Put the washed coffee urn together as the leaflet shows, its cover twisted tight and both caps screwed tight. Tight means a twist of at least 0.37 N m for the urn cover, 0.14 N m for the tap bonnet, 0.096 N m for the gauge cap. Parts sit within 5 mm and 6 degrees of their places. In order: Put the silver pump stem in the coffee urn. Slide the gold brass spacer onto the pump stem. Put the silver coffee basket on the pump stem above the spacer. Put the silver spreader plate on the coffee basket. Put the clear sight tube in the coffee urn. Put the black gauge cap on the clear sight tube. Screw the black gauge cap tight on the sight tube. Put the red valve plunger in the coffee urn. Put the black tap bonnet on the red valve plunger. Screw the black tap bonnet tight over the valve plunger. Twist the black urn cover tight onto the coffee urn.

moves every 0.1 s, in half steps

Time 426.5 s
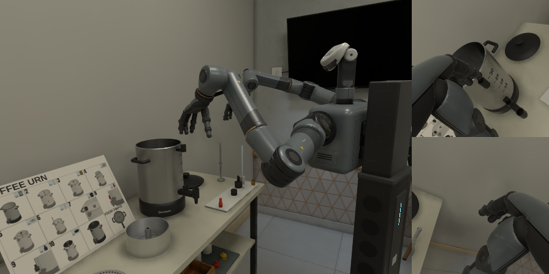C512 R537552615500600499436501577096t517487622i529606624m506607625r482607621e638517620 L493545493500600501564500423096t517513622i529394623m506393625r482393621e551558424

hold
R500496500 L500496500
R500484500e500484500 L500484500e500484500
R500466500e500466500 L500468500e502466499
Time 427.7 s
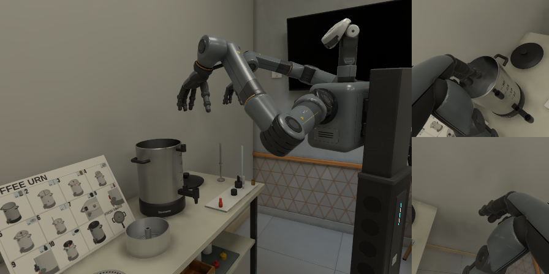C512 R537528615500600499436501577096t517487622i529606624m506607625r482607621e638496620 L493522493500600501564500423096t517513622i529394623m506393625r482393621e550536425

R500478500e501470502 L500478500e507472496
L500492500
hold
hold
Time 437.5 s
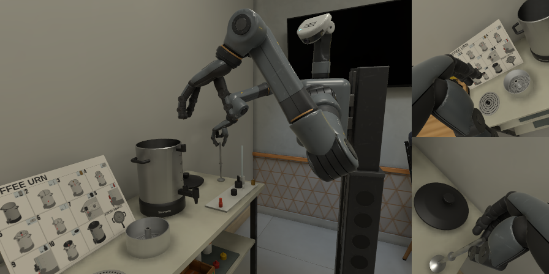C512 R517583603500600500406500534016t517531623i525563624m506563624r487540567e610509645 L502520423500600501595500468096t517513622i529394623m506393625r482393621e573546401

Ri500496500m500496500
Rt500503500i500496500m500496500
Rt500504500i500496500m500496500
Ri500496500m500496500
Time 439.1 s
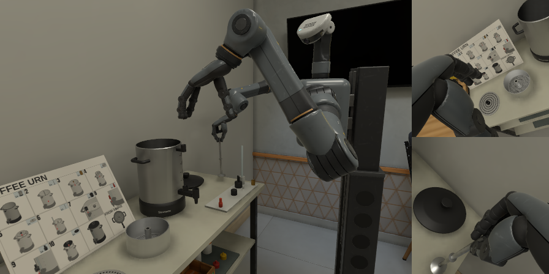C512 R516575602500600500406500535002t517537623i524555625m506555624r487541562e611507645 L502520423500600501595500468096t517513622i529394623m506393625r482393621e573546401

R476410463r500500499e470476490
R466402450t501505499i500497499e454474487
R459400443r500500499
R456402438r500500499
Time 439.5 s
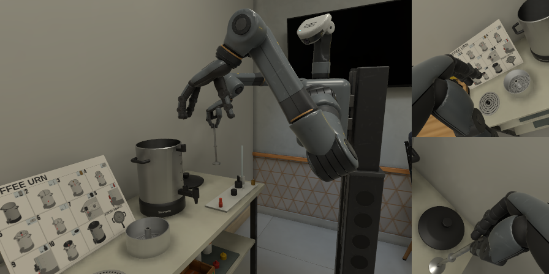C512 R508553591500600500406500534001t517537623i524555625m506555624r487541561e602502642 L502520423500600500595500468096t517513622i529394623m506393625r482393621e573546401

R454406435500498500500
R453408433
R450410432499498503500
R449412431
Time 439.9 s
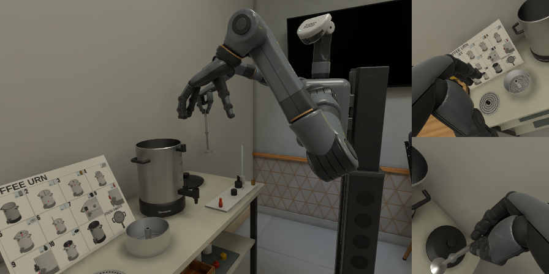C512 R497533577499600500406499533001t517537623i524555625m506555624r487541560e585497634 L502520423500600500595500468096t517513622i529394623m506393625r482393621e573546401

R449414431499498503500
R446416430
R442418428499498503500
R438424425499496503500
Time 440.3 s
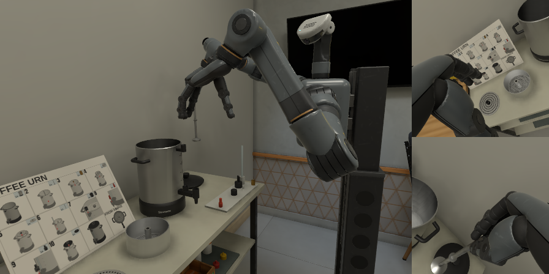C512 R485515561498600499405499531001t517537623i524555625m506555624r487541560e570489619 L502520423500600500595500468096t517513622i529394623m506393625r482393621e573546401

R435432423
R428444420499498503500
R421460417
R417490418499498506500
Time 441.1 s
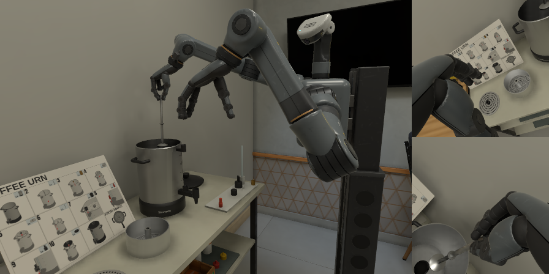C512 R453517528497600498404498528001t517537623i524555625m506555624r487541560e552489571 L502520423500600501595500468096t517513622i529394623m506393625r482393621e573546401

R470616479
R484622494
R494622502498498504500
R499608503
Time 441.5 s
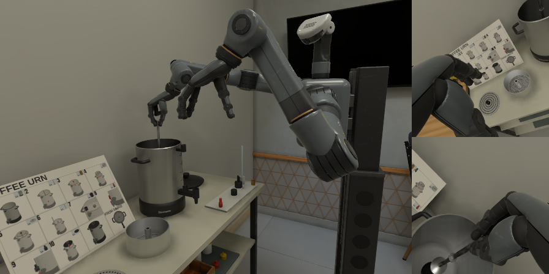C512 R450544527496600498404497528001t517537623i524555625m506555624r487541560e549500572 L502520423500600501595500468096t517513622i529394623m506393625r482393621e573546401

R501588502
R502560499
R502534499
R500516500
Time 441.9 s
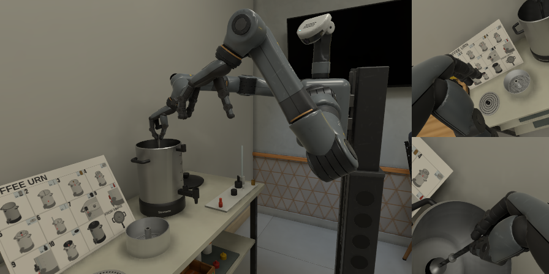C512 R450556527496600498404496528001t517537623i524555625m506555624r487541560e548506575 L502520423500600501595500468096t517513622i529394623m506393625r482393621e573546401

hold
R501498502
hold
hold
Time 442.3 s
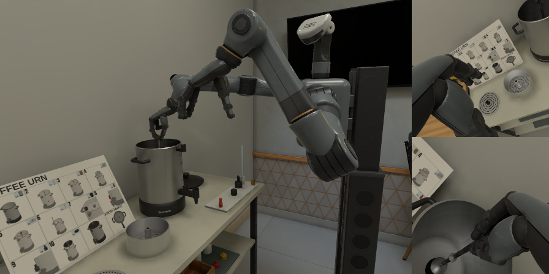C512 R450556527496600498404496528001t517537623i524555625m506555624r487541560e548507575 L502520423500600501595500468096t517513622i529394623m506393625r482393621e573546401

R500502500502500499500
R497506499501500497500
R497514499501500497500
R497520502
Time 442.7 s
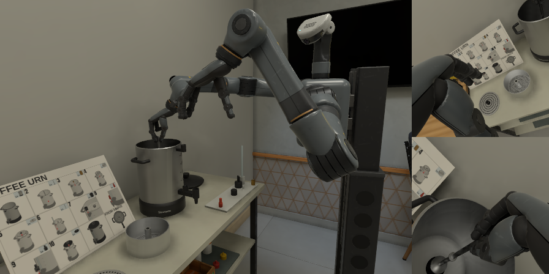C512 R450558527497600498404498528001t517537623i524555625m506555624r487541560e548507573 L502520423500600501595500468096t517513622i529394623m506393625r482393621e573546401

R498524501
R500524500
R500522500
R500520500499500498500
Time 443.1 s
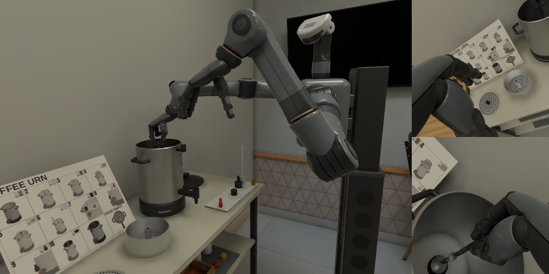C512 R449563527497600498404498528001t517537623i524555625m506555624r487541560e547510573 L502520423500600501595500468096t517513622i529394623m506393625r482393621e573546401

R501516502
R501512502
hold
hold
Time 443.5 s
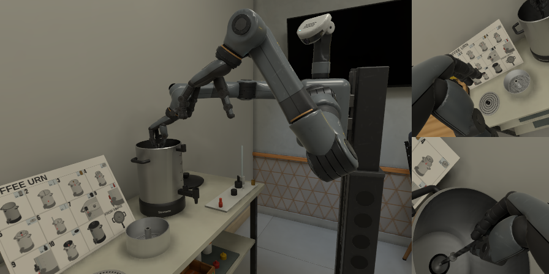C512 R450566527498600498404499528001t517537623i524555625m506555624r487541560e547511573 L502520423500600501595500468096t517513622i529394623m506393625r482393621e573546401

hold
hold
Rt500504499r500500499
R500500500t500502500i500499500m500499500
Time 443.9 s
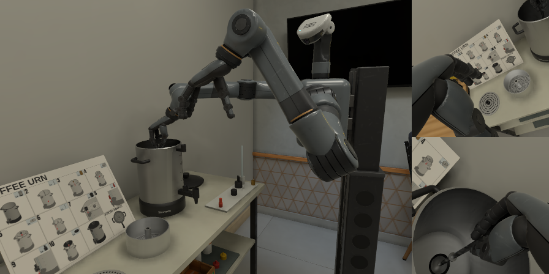C512 R450566527498600498404499528001t517537624i524555625m506555624r487541560e547511573 L502520423500600501595500468096t517513622i529394623m506393625r482393621e573546401

R500500500500502500500t500499500i500501500m500501500r500500501
Rt500499500i500501500r500500501
Rt500498500i500502500m500502500
R502498499t500498500i500503500m500503500
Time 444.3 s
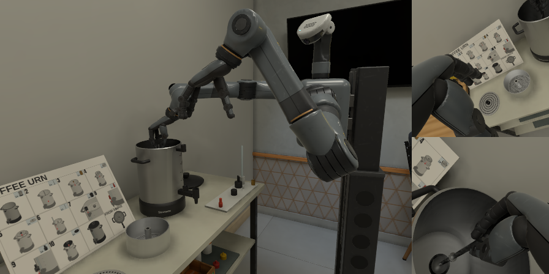C512 R449566527498600498404499529005t517535624i524557625m506557625r487541561e547511572 L502520423500600501595500468096t517513622i529394623m506393625r482393621e573546401

R502492499t500496500i500505500m500505500
R501484502t500490500i501511500m500510500r500499503
R501468502t500487500i501514500m500514500r500499504
R503452501r500499505
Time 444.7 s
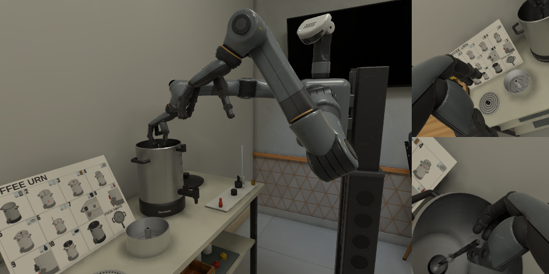C512 R450561527498600498404499529028t517524624i526569625m506569624r487540564e547510573 L502520423500600501595500468096t517513622i529394623m506393625r482393621e573546401

R514436503r500500503
R530428507r500500502
R563438514500506500500
R597458522502514499500
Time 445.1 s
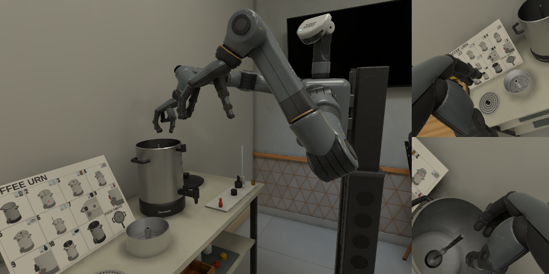C512 R460547528497600498405498532035t517521624i526573625m506573624r487540566e549501581 L502520423500600501595500468096t517513622i529394623m506393625r482393621e573546401

R617482528502520499500e523470585
R624500528501524497500
R623518529501528497500
R621530530501530497500
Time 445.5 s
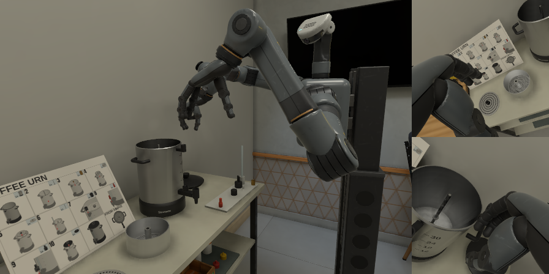C512 R486548535497600499413498549035t517521624i526573625m506573624r487540566e555495598 L502520423500600501595500468096t517513622i529394623m506393625r482393621e573546401

R618538529501530497500
R616544530501532497500
R615550531501534497500
R610556532501534497500e509504518
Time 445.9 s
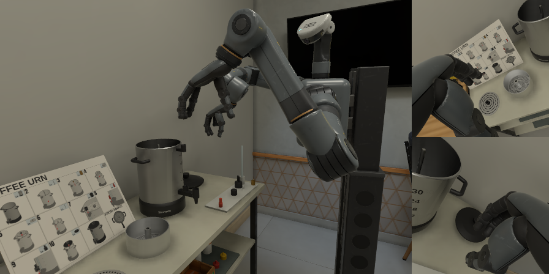C512 R512557541497600499427498568035t517521624i526573625m506573624r487540566e559495607 L502520423500600501595500468096t517513622i529394623m506393625r482393621e573546401

R607562534501534497500e510486508
R604566536500534496500e508482502
R600570538500534496500e505484497
R597576540501534497500e498500497
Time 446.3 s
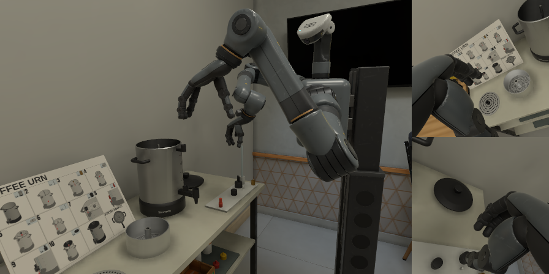C512 R534572549498600500446499584035t517521624i526573625m506573624r487540566e561492608 L502520423500600501595500468096t517513622i529394623m506393625r482393621e573546401

R591580542501532497500e492526503
R584586543501532497500
R576590549499530498500
R569592553499528498500
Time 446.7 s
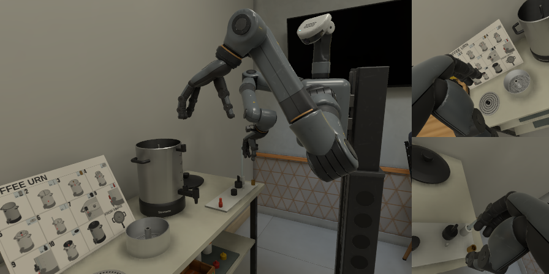C512 R552591559499600500467500595035t517521624i526573625m506573624r487540566e559500610 L502520423500600501595500468096t517513622i529394623m506393625r482393621e573546401

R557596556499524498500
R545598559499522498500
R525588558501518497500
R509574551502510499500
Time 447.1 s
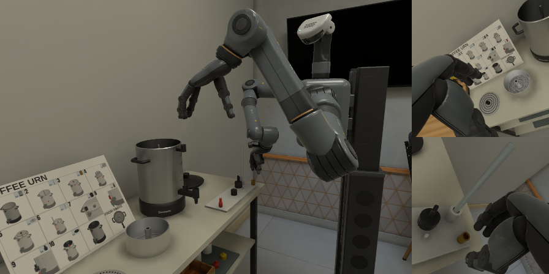C512 R560611571500600500482500598035t517521624i526573625m506573624r487540566e561513616 L502520423500600501595500468096t517513622i529394623m506393625r482393621e573546401

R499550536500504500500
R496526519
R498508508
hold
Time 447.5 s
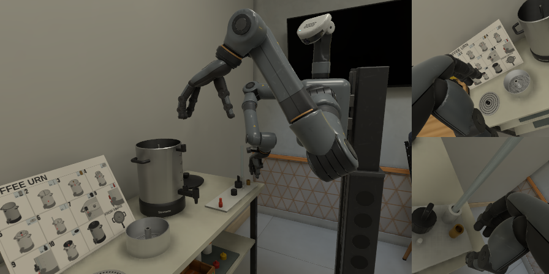C512 R560617576500600500483500599035t517521624i526573625m506573624r487540566e563516619 L502520423500600501595500468096t517513622i529394623m506393625r482393621e573546401

R500500500
hold
hold
R497494499500508500500
R494490499500518500500
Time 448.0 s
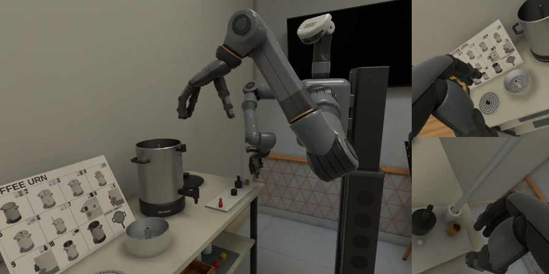C512 R559616575500600500487500599035t517521624i526573625m506573624r487540566e563516619 L502520423500600501595500468096t517513622i529394623m506393625r482393621e573546401

R489486502500532500500
R483482504500548500500
R476486503500560500500
R471496502500566500500
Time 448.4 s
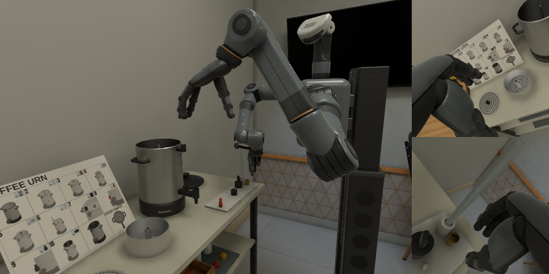C512 R555613576500600500525500597035t517521624i526573625m506573624r487540566e565518620 L502520423500600501595500468096t517513622i529394623m506393625r482393621e573546401

R471508499500564500500
R474516500500556500500
R481516500500536500500
R488514500498516501500
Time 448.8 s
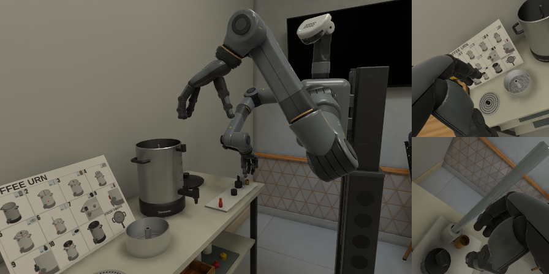C512 R550616576501600500557499582035t517521624i526573625m506573624r487540566e565524620 L502520423500600501595500468096t517513622i529394623m506393625r482393621e573546401

R493508500
hold
hold
R502504511
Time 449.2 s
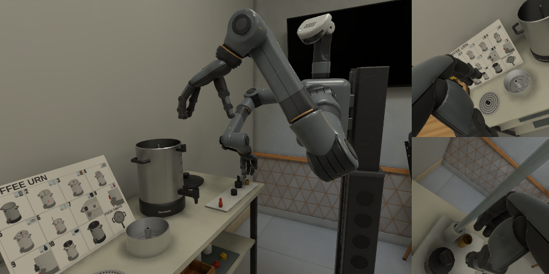C512 R549617576500600500558500582035t517521624i526573625m506573624r487540566e565524620 L502520423500600501595500468096t517513622i529394623m506393625r482393621e573546401

R503514519
R502532518
R500546512
R502540506
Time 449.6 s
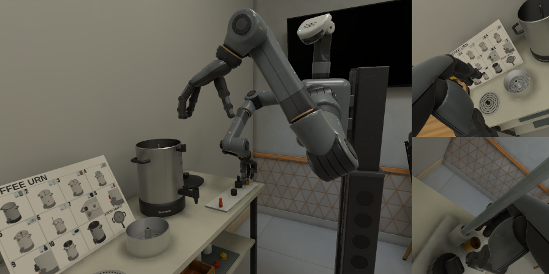C512 R550624579500600500558500582035t517521624i526573625m506573624r487540566e566527621 L502520423500600501595500468096t517513622i529394623m506393625r482393621e573546401

R501524502
R502510499
hold
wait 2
Rt500506500i499494500m500495500
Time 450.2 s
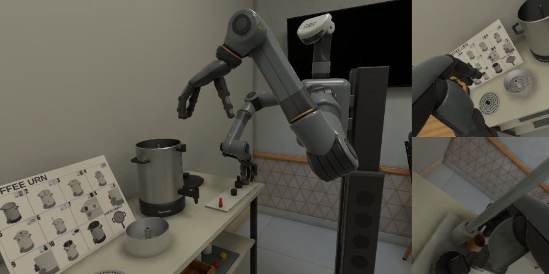C512 R550626579500600500558500582035t517521624i526573625m506573624r487540566e566529620 L502520423500600501595500468096t517513622i529394623m506393625r482393621e573546401

hold
Rt500506500i499494500m500495500
Rt500505500i499494500m500495500
Rt500504500i499494500m500495500
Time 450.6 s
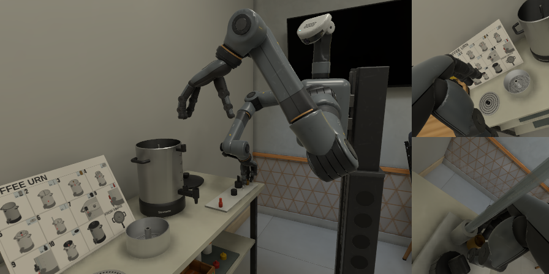C512 R550626579500600500558500582022t517527624i525566625m506567625r487540566e566529620 L502520423500600501595500468096t517513622i529394623m506393625r482393621e573546401

Rt500505500i499494500m500495500
Rt500505500i499493500m500495500
Rt500503500i500497500m500495500
Rt500500499i500499499m500495500
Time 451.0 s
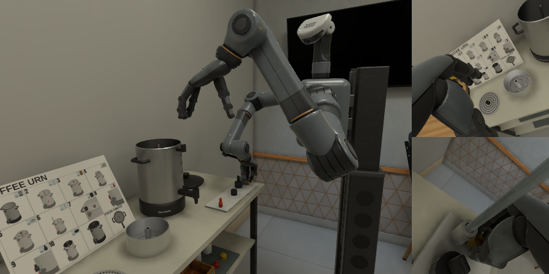C512 R550626579500600500558500582013t516530624i525560626m506561625r487540566e566529620 L502520423500600501595500468096t517513622i529394623m506393625r482393621e573546401

Rm500495500
Rt501506499i500495499m500499500
Rt501511498i499493499m500499499r500500498
R500496500t501510498r500500497
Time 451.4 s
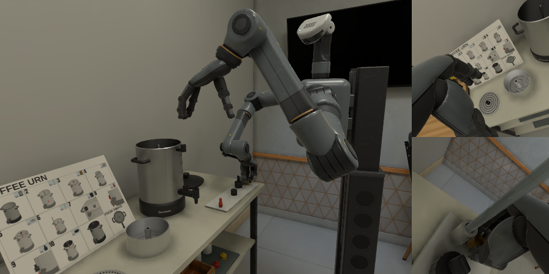C512 R550626579500600500558500582012t517530624i525559625m506559625r487540566e566529620 L502520423500600501595500468096t517513622i529394623m506393625r482393621e573546401

R500490500
R500478500m500498498r500500497
R500464500m500497498r500500497
R505446492
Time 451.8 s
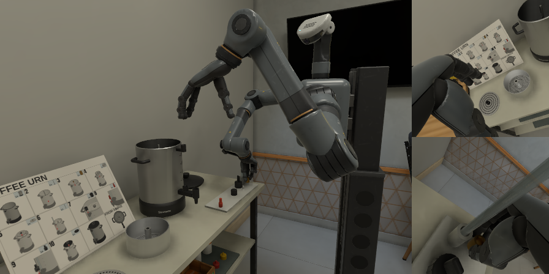C512 R550621579500600500558500582011t516531624i525560626m506559624r487540562e566526622 L502520423500600501595500468096t517513622i529394623m506393625r482393621e573546401

R513428483r500501498
R519414467502490499500r500501498
R518404450502474499500t501509498i499493498r500501498e480446480 Le500500500
R512400440503460501500t501510498r500501498e468420461
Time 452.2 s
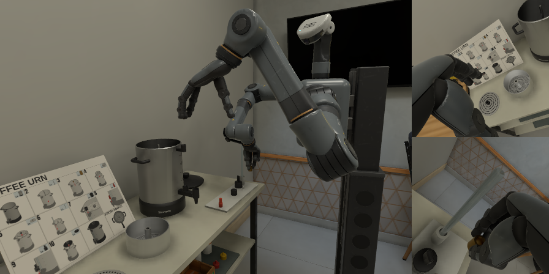C512 R553603572500600500550500587011t516531624i525560626m506559624r487541559e565516621 L502520423500600500595500468096t517513622i529394623m506393625r482393621e573546401

R501398438503452501500r500501498e465396437
R487402439502446499500r500501498e474384426
R474406441502444499500e490396435
R461412442502442499500e500418448
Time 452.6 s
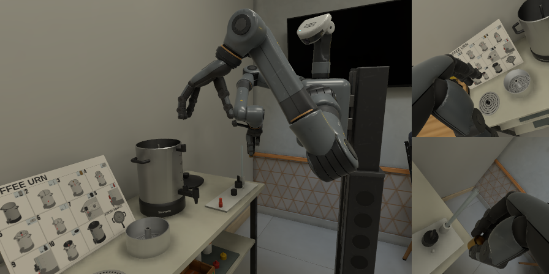C512 R550581559499600501512499599011t516531624i525559626m506559624r487542557e560493607 L502520423500600501595500468096t517513622i529394623m506393625r482393621e573546401

R447418446500438500500e512420455
R436426451501436502500e519428467
R428432453501436502500e519452481
R418440457501436502500e517470496
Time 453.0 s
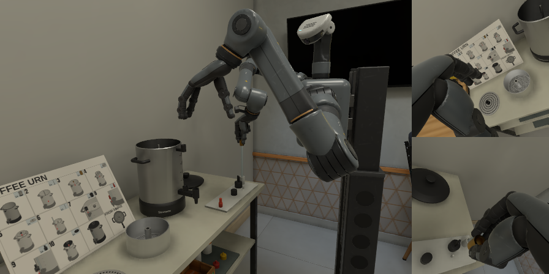C512 R537565547498600501465498594011t516531624i525559626m506559624r486542557e563479600 L502520423500600501595500468096t517513622i529394623m506393625r482393621e573546401

R412448461500436500500e515480505
R405456466498436501500e510494512
R400460469499436503500e504510521
R396468471499438503500
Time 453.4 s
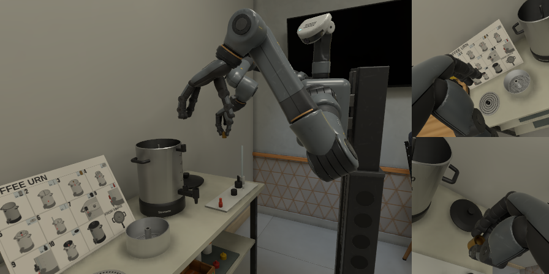C512 R516554539497600500425498566011t516531624i525559626m506559624r486542557e565477602 L502520423500600501595500468096t517513622i529394623m506393625r482393621e573546401

R392474472498440501500
R387482475498442501500
R383486477497444502500t503510497i499492497
R382492478497448502500
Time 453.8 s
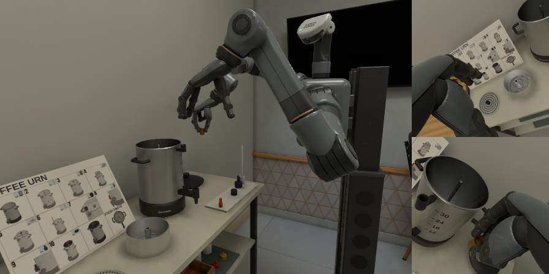C512 R492549533497600498404498527011t516531624i525559626m506559624r486542557e562483603 L502520423500600501595500468096t517513622i529394623m506393625r482393621e573546401

R380498479497454502500
R378506480497468502500
R378512483498484501500
R388516484
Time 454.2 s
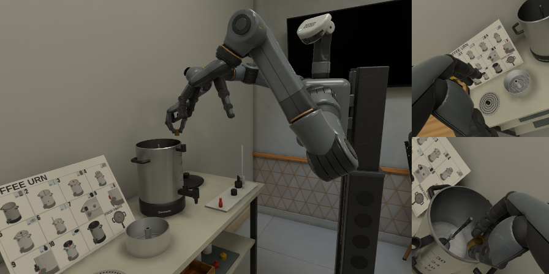C512 R465549529498600497400498502011t517531624i525559625m506559624r486542557e554494594 L502520423500600500595500468096t517513622i529394623m506393625r482393621e573546401

R406518486
R433518491
R462514496
R484510501
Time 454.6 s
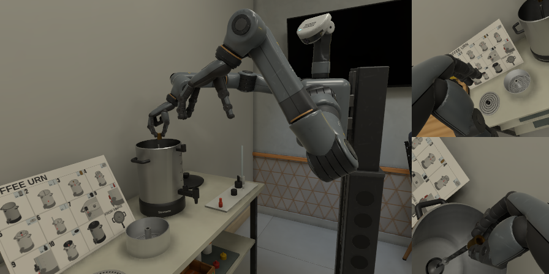C512 R450552527497600496400497502011t517531624i525559625m506559624r486542557e549502580 L502520423500600501595500468096t517513622i529394623m506393625r482393621e573546401

R495506503
hold
R500502500
hold
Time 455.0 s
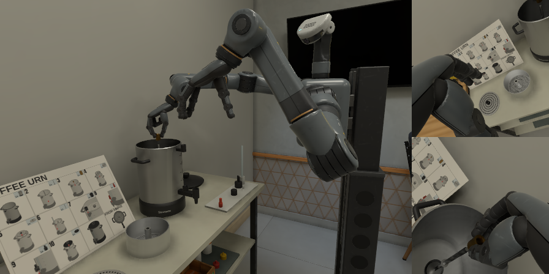C512 R449553527497600496400497503011t517531624i525559625m506559624r486542557e548503579 L502520423500600501595500468096t517513622i529394623m506393625r482393621e573546401

R500504500498500501500
R498508501497500499500
R499514503496500498500
R500520500
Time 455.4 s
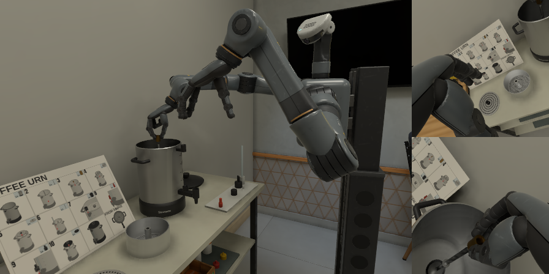C512 R449555527497600494400498503011t517531624i525559625m506559624r486542557e548504580 L502520423500600501595500468096t517513622i529394623m506393625r482393621e573546401

R500522500
R500522500
R502524499
R500530500
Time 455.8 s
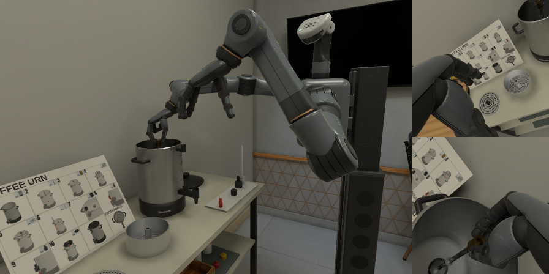C512 R449560527498600494400498503011t517531624i525559625m506559624r486542557e548506580 L502520423500600501595500468096t517513622i529394623m506393625r482393621e573546401

R500542500
R500556500
R500562500
R500560500
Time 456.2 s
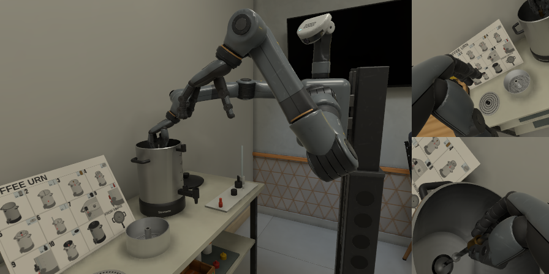C512 R449571527498600494400498503011t517531624i525559625m506559624r486542557e547512579 L502520423500600501595500468096t517513622i529394623m506393625r482393621e573546401

R502548499t501510498
R500528500
R500512500
hold
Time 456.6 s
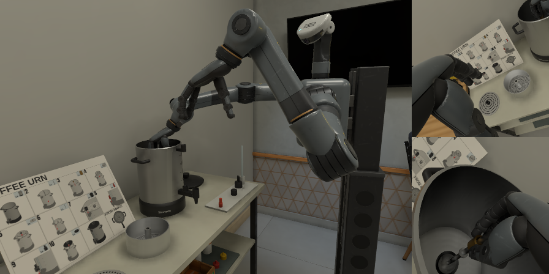C512 R449579527498600494400498503011t516531624i525559625m506559624r486542557e547515578 L502520423500600501595500468096t517513622i529394623m506393625r482393621e573546401

hold
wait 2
Lr501508501
Lr503537497
Lr505562472
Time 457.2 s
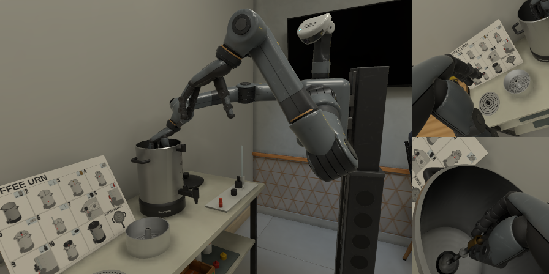C512 R449579527497600494400498503011t516531624i525559625m506559624r486542557e547515578 L502520423500600501595500468096t517513622i529394623m506393625r483406622e573546401

Lr504556453
Lr502529451
hold
Lr500499490
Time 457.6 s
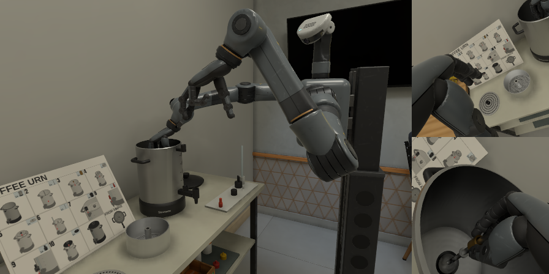C512 R449579527497600494400498503011t516531624i525559625m506559624r486542557e547515578 L502520423500600501595500468096t517513622i529394623m506393625r487460570e573546401

Lr500499497
Rt501505499i500496499m500499500 L496504505t500495501i499505501m500506500e505496497
Rt500501500i500499500m500499500 L487512513500498500500t500489502i499511501m500511500e516490492
Rt500499500i500501500m500501500 L471528528500496500500t500487502i499511501m500512500e529476486
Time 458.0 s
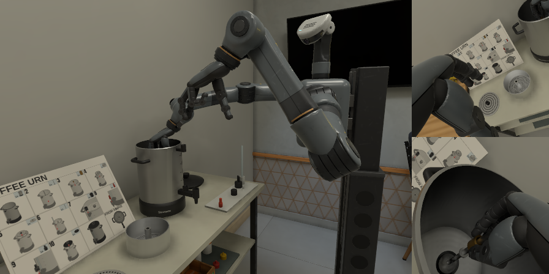C512 R449579527498600494400498503012t516531624i525560626m506560625r486542557e547515578 L501521424500600501595500468094t517509623i528400625m506399625r487459567e574545400

R500498500500502500500t500498500i500502500m500502500 L451546546500494500500t500488501i499512500m500512500e528470485
R501500502t500498500i500502500m500503500 L438562559500490500500i499512500m500512500e511478491
Rt500497500i500503500m500503500 L429572564499486503500i499511500m500512500e492486498
R498498501t501494499i501509499m500508500r500499504 L428580565499486503500t500497498i499511500m500512500e478492502
